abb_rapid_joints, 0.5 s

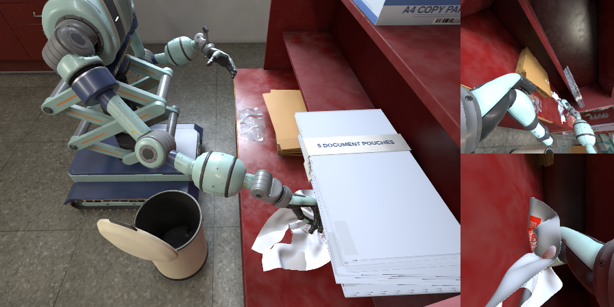R joints 43 32 -9 44 29 -29 -57, 726 -577 478, 35 -63 -69, 90 44 5, 0, tips 18 64 115, 21 75 125, 5 37 120, -12 57 122. L joints -2 13 4 116 79 -63 47, 459 108 602, -5 -100 -1, -95 4 30, 96, tips 15 12 123, 21 -106 124, 4 -106 125, -13 -107 122. Torso joints 70. Camera 474 -896 1210, 1 65 -76, 100 -2 0
T_ROB_R: MoveAbsJ [42.6,31.6,-9.1,44.1,29.1,-29.0,-57.4], vmax, fine, tool0;
T_ROB_R: g_MoveTo 0.0;
T_ROB_R: Set_thumb [17.8,64.3,115.4];
T_ROB_R: Set_index [20.9,75.0,124.9];
T_ROB_R: Set_middle [5.0,37.3,119.9];
T_ROB_R: Set_ring [-12.3,57.1,121.9];
T_ROB_L: MoveAbsJ [-2.5,13.4,4.4,116.3,78.7,-63.4,46.8], vmax, fine, tool0;
T_ROB_L: g_MoveTo 96.0;
T_ROB_L: Set_thumb [15.0,11.9,123.1];
T_ROB_L: Set_index [21.1,-105.6,124.2];
T_ROB_L: Set_middle [4.0,-106.2,125.3];
T_ROB_L: Set_ring [-12.6,-106.9,121.5];
Set_torso [69.6];

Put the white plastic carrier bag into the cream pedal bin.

T_ROB_R: MoveAbsJ [31.1,37.9,-4.1,70.4,26.1,-46.8,-49.7], vmax, fine, tool0;
T_ROB_R: Set_thumb [17.7,66.8,113.5];
T_ROB_R: Set_index [20.2,65.5,123.0];
T_ROB_R: Set_middle [4.9,38.9,121.2];
T_ROB_L: MoveAbsJ [-2.4,13.5,4.4,116.4,78.7,-63.4,47.0], vmax, fine, tool0;
